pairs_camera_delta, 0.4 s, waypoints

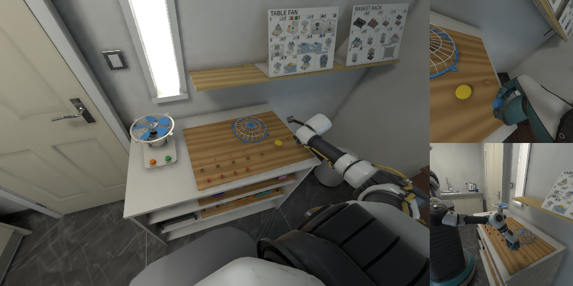R 451 -16 824, 0 66 75, 50 -65 57, 20, tips 15 28 124, 23 63 125, 6 63 125, -10 43 56, -22 42 51. Base. Head -26 47. Camera 705, 0 -67 -74

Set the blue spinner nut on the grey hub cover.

position x=-111 y=-21 z=-19 rotation rx=-0.3 ry=-18.8 rz=-20.4 grip=-15 thumb thumb_x=+1 thumb_y=+14 thumb_z=-4 index index_x=-1 index_y=-6 index_z=-2 middle middle_x=+0 middle_y=-7 middle_z=-2 ring ring_x=+0 ring_y=+0 ring_z=+0 little little_x=+0 little_y=+0 little_z=+0 | base forward=+0 left=+0 turn_left=+0.0
